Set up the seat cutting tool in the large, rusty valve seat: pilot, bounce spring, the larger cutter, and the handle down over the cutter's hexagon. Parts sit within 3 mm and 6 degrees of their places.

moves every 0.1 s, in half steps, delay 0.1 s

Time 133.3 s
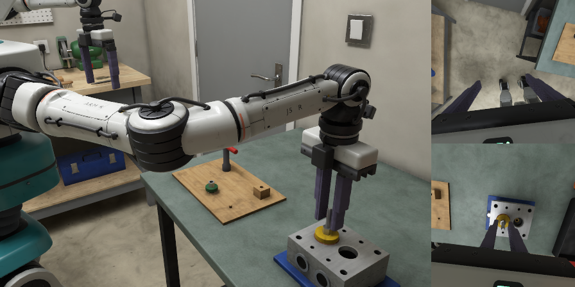C524 R551608389500600500551500414029e480552366 L405576534500600500579500438128e331512547

R489418523500516500500
R478434548500530500500
R465458573498536500500
R457478592498538502500
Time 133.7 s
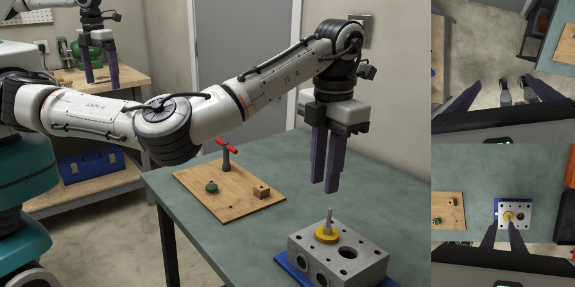C524 R547591399501600500534500406038e483551370 L405576534500600500579500438128e331512547

R453492601500538502500
R453498603502538502500
R452504603502536502500e515508529
R452508605500536502500e514508536
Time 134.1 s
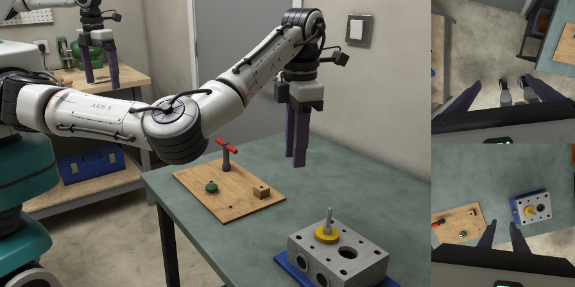C524 R538590418501600500510500401038e485553374 L405576534500600500579500438128e331512547

R454508605500538502500e516508544
R453508603502538502500e517508549
R453508603502538500500e516508554
R452508603502538500500e516508560
